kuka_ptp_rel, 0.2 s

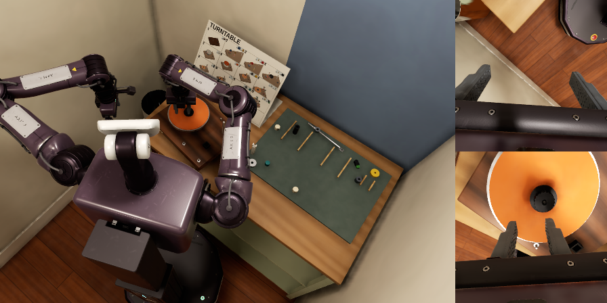R joints 106 -8 -112 66 -73 24 148, 515 84 144, 0 0 -100, 29 -96 0, 38. L joints 134 68 -128 126 -84 14 73, 384 304 187, 0 0 -100, -94 -34 0, 110. Torso joints 755. Base. Camera -215 -240 1293, 46 8 -88, 27 -96 6

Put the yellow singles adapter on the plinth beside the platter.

R: PTP_REL {A1 -0.32, A2 -1.22, A3 -0.65, A4 -2.03, A5 -0.05, A6 0.76, A7 -0.79}
L: PTP_REL {A1 -0.40, A2 -0.07, A3 -0.35, A4 -1.11, A5 0.31, A6 -0.09, A7 -1.03}
SET_base({forward -18.8, left -45.9, turn_left 5.76})
